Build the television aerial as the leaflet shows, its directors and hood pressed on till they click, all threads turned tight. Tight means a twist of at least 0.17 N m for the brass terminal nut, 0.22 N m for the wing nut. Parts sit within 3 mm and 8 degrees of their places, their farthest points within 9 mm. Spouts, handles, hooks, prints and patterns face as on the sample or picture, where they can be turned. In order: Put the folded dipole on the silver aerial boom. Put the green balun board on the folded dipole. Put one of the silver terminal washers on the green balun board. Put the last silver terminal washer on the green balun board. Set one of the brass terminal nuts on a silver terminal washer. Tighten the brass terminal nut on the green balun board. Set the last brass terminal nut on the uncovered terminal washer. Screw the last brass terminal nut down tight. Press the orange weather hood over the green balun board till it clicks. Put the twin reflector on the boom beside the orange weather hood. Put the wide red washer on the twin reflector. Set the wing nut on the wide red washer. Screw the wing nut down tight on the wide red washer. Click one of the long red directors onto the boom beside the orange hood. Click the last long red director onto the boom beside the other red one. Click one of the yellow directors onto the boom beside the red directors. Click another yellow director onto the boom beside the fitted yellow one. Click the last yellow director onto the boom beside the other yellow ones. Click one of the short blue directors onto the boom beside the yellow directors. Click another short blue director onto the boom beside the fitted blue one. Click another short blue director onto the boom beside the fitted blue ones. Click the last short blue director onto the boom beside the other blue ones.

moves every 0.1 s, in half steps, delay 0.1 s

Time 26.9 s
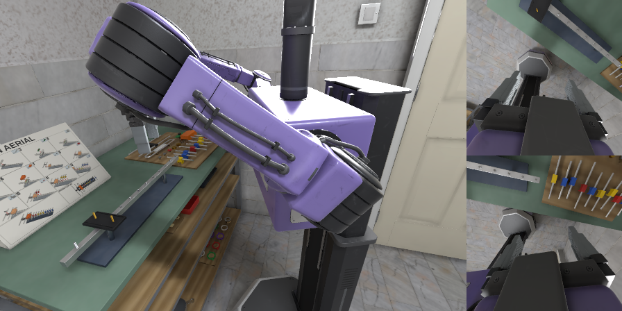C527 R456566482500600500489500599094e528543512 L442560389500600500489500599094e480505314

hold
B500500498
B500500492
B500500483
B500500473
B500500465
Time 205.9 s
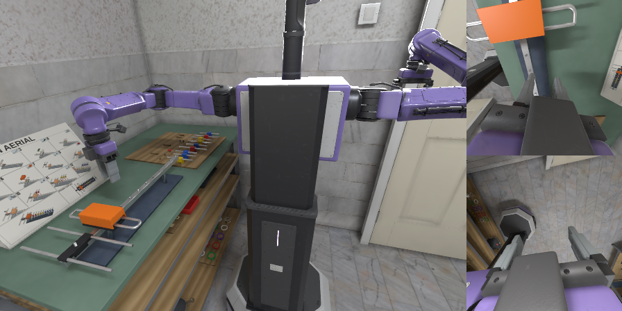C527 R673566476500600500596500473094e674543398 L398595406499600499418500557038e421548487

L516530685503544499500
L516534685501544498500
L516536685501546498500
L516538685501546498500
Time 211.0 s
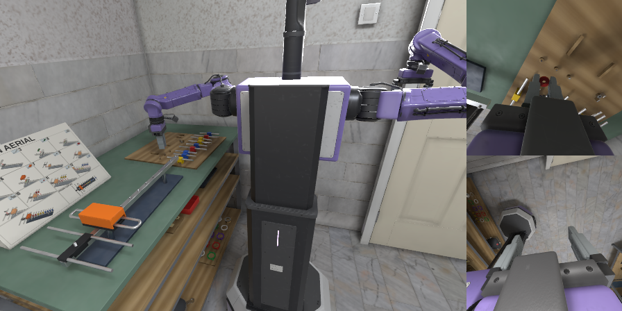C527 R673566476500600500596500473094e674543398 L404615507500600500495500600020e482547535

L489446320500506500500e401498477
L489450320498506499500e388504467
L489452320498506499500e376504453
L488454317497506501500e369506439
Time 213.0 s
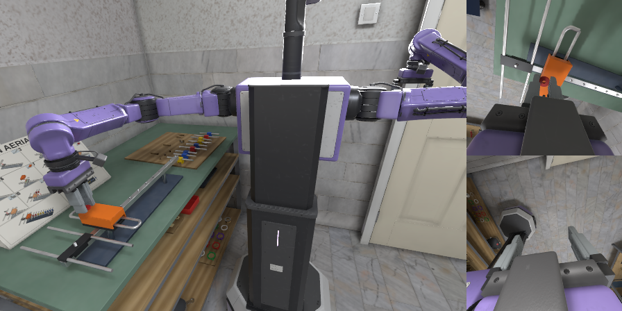C527 R673566476500600500596500473094e674543398 L396598366502600501511499599020e419551445

L493550429
L493534462
hold
hold
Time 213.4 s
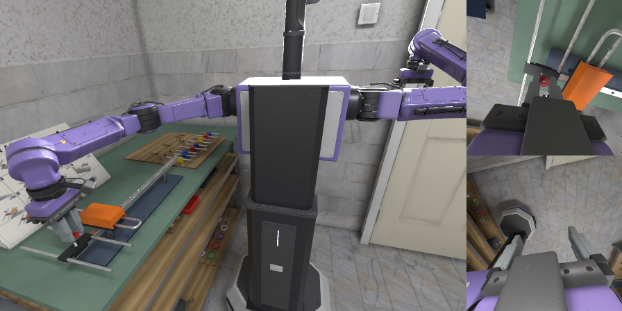C527 R673566475500600500596500473094e674543398 L395606351501600500512500599020e425554430

hold
L497500501
hold
hold
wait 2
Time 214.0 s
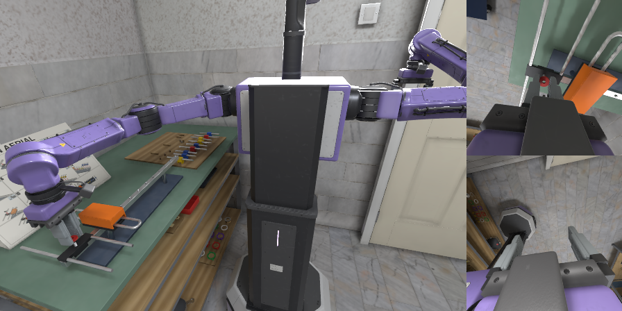C527 R673566476500600500596500473094e674543398 L395607351500600500512500599020e425554429

L500502500
L498504499500502500500
L498508499
L498512499
L500514500
L500514500
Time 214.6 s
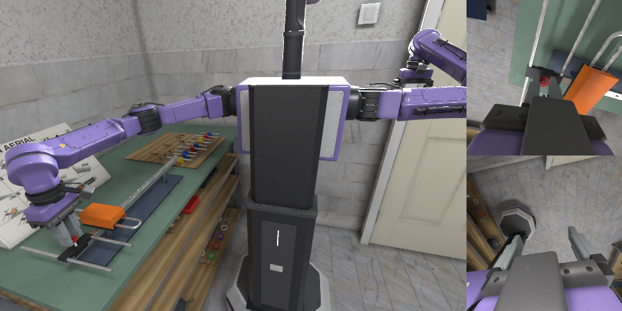C527 R673566476500600500596500473094e674543398 L394608351500600500513500599020e425554429

L500514500
L500514500
L500514500
L500514500
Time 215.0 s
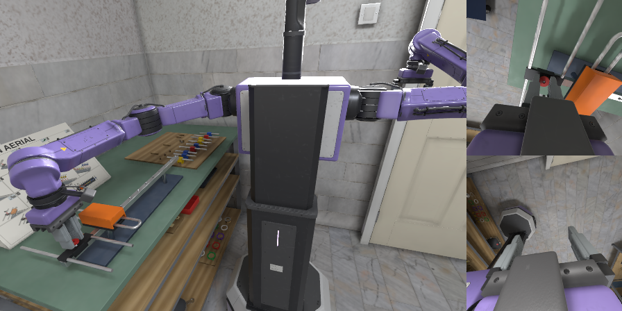C527 R673566476500600500596500473094e674543398 L394610351500600500513500599020e426555429

L500514500
L500514500
L500512500
hold
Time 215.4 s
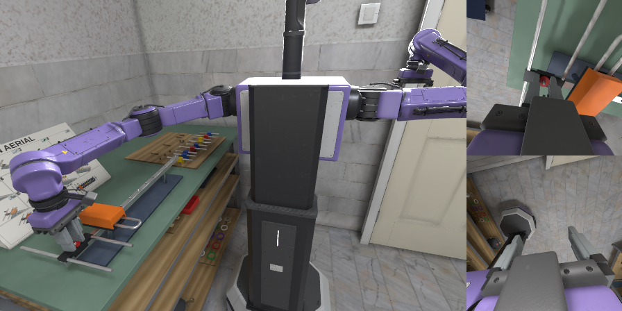C527 R673566476500600500596500473094e674543398 L394612351500600500513500599020e426556429

L500500500
hold
hold
hold
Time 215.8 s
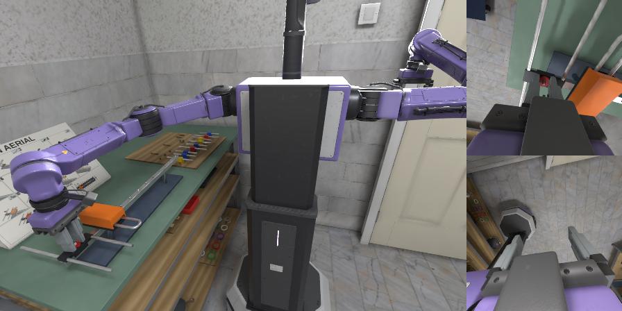C527 R673566476500600500596500473094e674543398 L394612351500600500513500599020e426556429

hold
hold
L500500500500500500513
hold
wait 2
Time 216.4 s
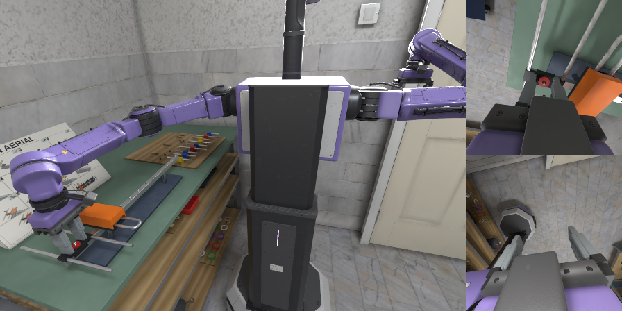C527 R673566476500600500596500473094e674543398 L394612351500600500513500599033e426556429

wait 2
L500480500
L500458504
L502434525
L506422555500500500489
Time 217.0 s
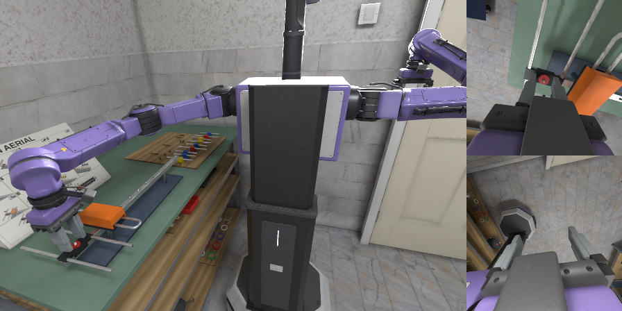C527 R672566476500600500596500473094e674543398 L394609351500600500513500599033e425555429

L512428600
L516442641501502498500e455484653
L520464671501504498500
L520480684
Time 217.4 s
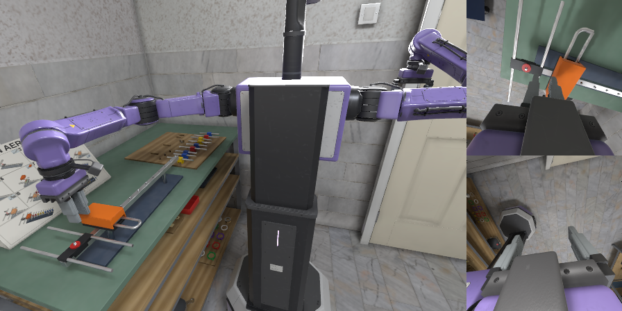C527 R673566475500600500596500473094e674543398 L396598365500600499514501599022e420551443

L522492690501504498500
L524502691503504499500e518490688
L524508691503506499500e540486685
L524514691e557484679
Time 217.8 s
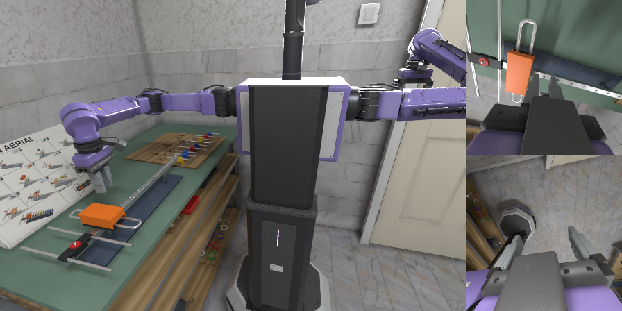C527 R673566476500600500596500473094e674544398 L398597394499600499516501599022e418550472

L524518691503506497500e574480672
L524520691501506498500e594484667
L524520691501506498500e608486654
L525522689501506498500e621490640
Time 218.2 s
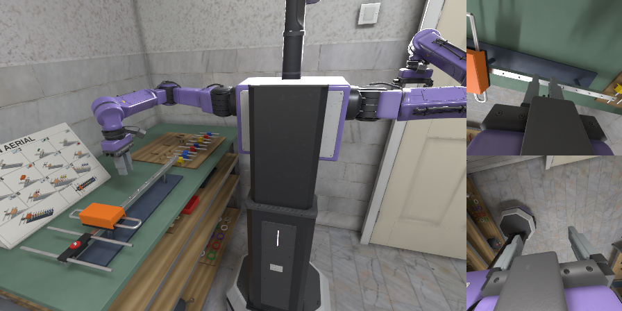C527 R673566476500600500596500473094e674543398 L401599423500600499519501598022e427547500

L525526689503506499500e635490629
L523528688503506499500e646488614
L523530688503506499500e652490597
L523530688501506498500e654490578
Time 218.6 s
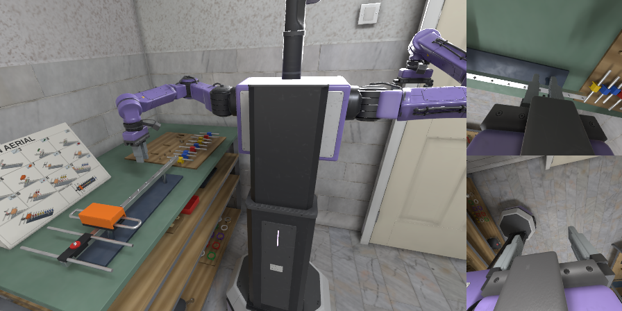C527 R673566476500600500596500473094e674543398 L405603452500600499522501598022e447546521

L523530688501506498500e652492562
L523530688501506498500e646490546
L522532690503506499500e634486529
L520534689502506501500e619492518
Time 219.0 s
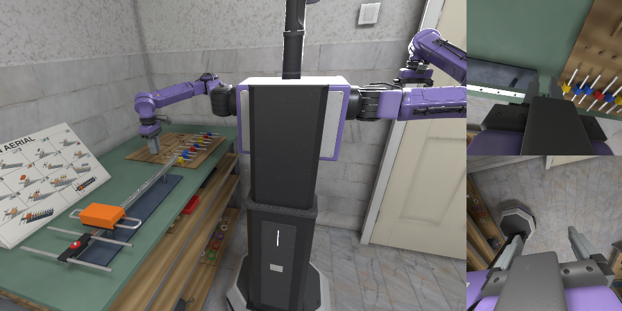C527 R673566476500600500596500473094e674543398 L408608480500600499525501597022e470545532

L520532689502506501500e603494509
L521532687502506501500e592494504
L523534688e572496500
L523534688503504499500e555502499
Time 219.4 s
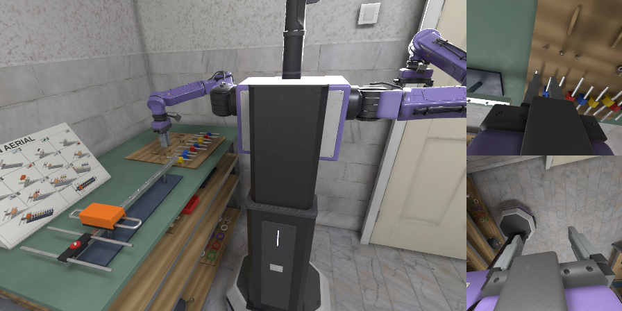C527 R673566476500600500596500473094e674543398 L411613509500600499528501596022e488544535

L522532690502504501500e536506499
L522532685502504501500e522508499
L521528674502504501500e511514500
L517524657502504501500e497512501
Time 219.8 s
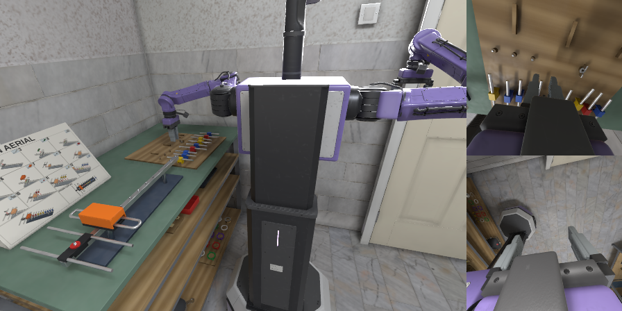C527 R673566476500600500596500473094e674543398 L414618538500600499530501596022e495545535

L514518625e493512501
L509512592e488508501
L504506554
hold
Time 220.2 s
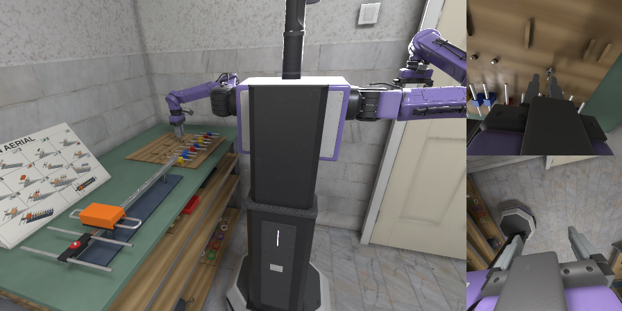C527 R673566476500600500596500473094e674543398 L416621557500600499531500595022e495547535

hold
hold
L500500500
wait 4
L501510498500502500500
L501522498
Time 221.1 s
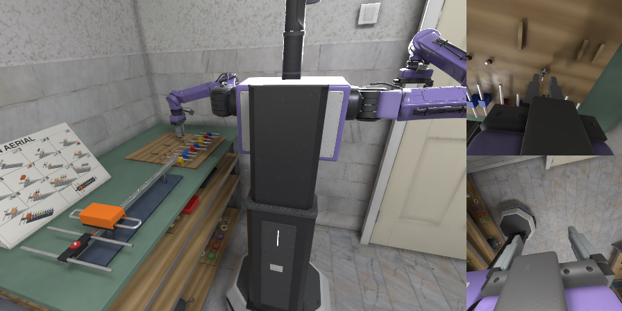C527 R673566476500600500596500473094e674543398 L416621559500600500531500595022e494547535

L501532498
L500538500500502500500
L498534499
L500530500
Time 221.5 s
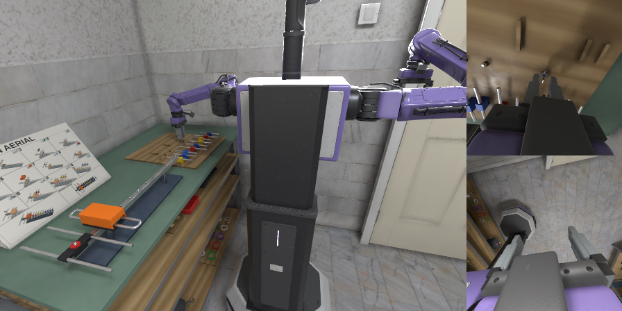C527 R673566476500600500596500473094e674543398 L416625559500600500532500595022e494549535

L500522500
hold
L500506500
hold
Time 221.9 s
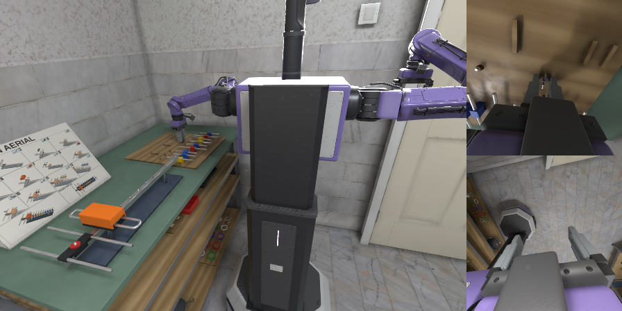C527 R673566476500600500596500473094e674543398 L416629559500600500532500595022e493550535

L500502500500500500478
hold
L500500500
hold
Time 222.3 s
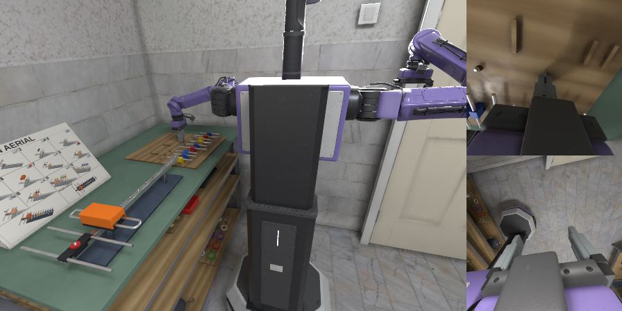C527 R673566476500600500596500473094e674543398 L416629559500600500532500595003e493551535

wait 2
L500484496e503498499
L499466488e507488499
L496450456500496500500e509476500
L491442422500490500500e512466499
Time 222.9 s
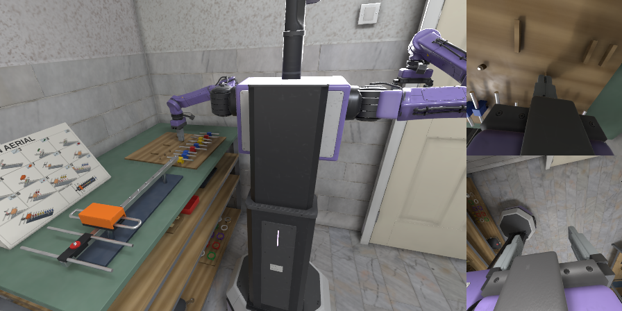C527 R673566476500600500596500473094e674543398 L416627558500600500532500595003e494550535

L487438378500474500500e512458497
L482436349500460500500e503460497
L482440330498446499500e493460497
L481442323498436499500e479462497
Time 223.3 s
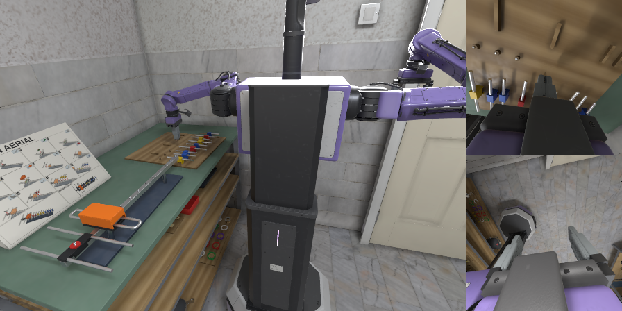C527 R673566476500600500596500473094e674543398 L414617540500600501519499598003e496544535

L483446319498428499500e462464496
L482448316498422499500e447468496
L482450316498416499500e434468495
L480452316498412499500e418472492
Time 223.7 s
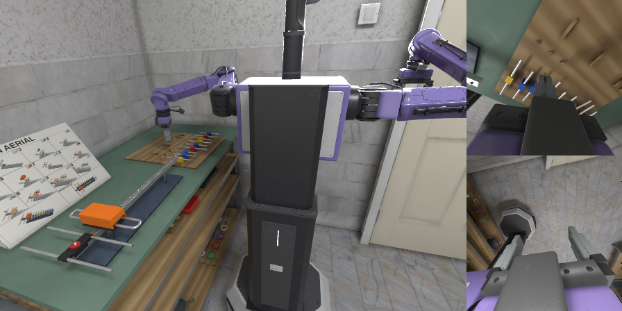C527 R673566476500600500596500473094e674543398 L411609513500600501482499598003e492539534

L483456315500410500500e404472485
L481458314500406500500e389478479
L481460314500402500500e376480468
L481462314498400499500e366486457
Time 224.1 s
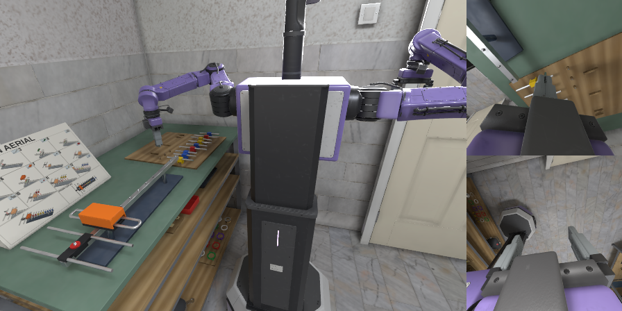C527 R673566476500600500596500473094e674543398 L408602485500600501439499579003e478534532

L482466312498398499500e357488442
L480468311498398499500e356492431
L481470309498398499500e353498412
L481472309498398499500e356506396
